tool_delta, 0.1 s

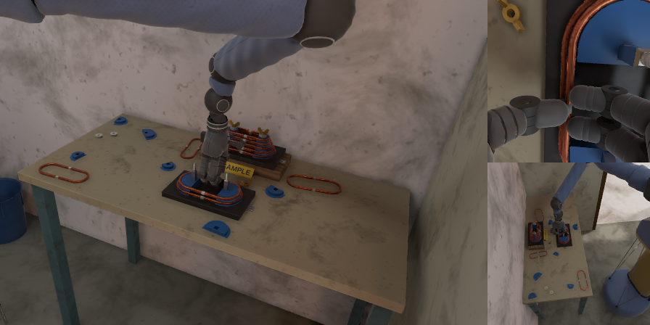R -31 665 1010, 1 100 4, -37 4 -93, 0, tips 0 -12 158, 15 10 159, -15 10 159. Base. Camera 702, 4 51 86, 100 -9 0

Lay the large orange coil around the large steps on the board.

R501501503498500500500t500514490i500488493m500487492 B500500500
